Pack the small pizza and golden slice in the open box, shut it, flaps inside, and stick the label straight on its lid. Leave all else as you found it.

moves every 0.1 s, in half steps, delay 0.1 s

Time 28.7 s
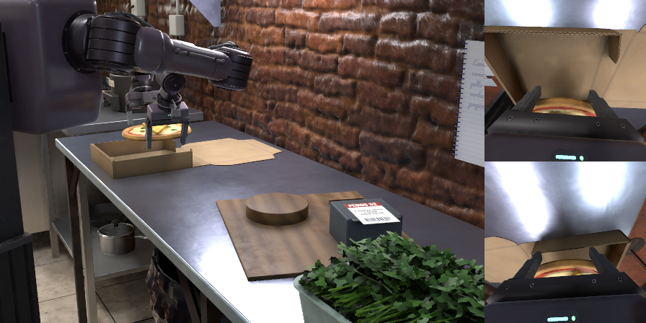C516 R443609677486594532409501459094e492542593 L424608716514594468591501542094e371520676

B501503506
B501502505
hold
B501502503
B502506510
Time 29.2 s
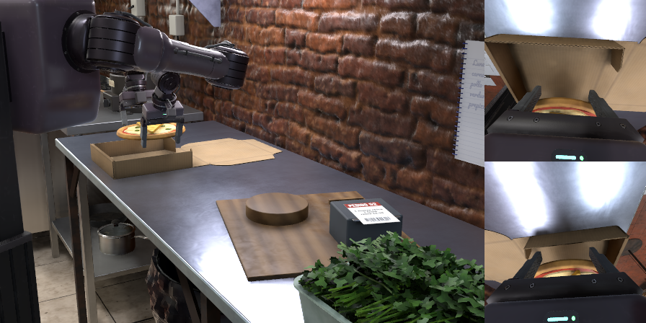C516 R439609680486594532410501457094e491542596 L420608718515594468590501544094e367520677

B504511519
B504511521
B502507513
hold
hold
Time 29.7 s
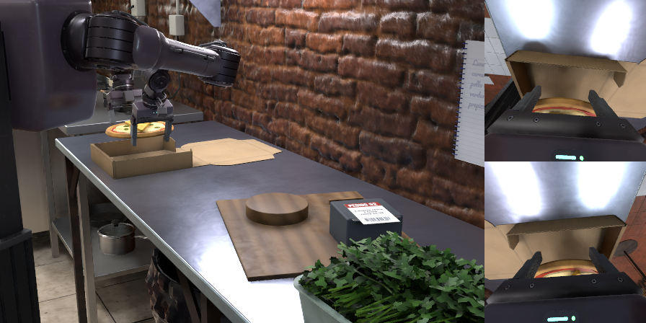C516 R429609687484594531412501452094e486542606 L408609724517593469587501549094e358520680

hold
hold
hold
hold
hold
